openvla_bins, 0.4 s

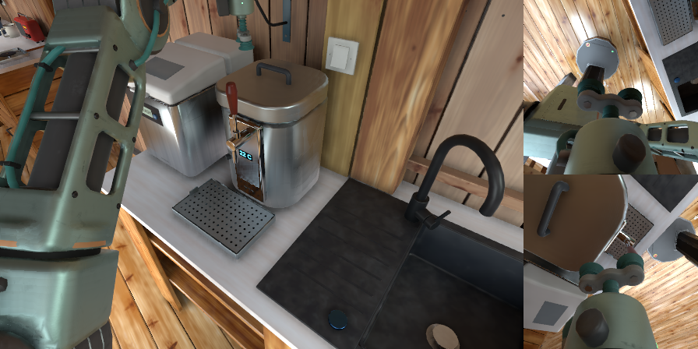R -36 -278 632, 6 74 67, 19 66 -73, 40. L -408 -170 347, 4 74 67, 99 -10 5, 40. Camera 696, -4 -74 -67

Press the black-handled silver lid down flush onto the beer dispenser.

done
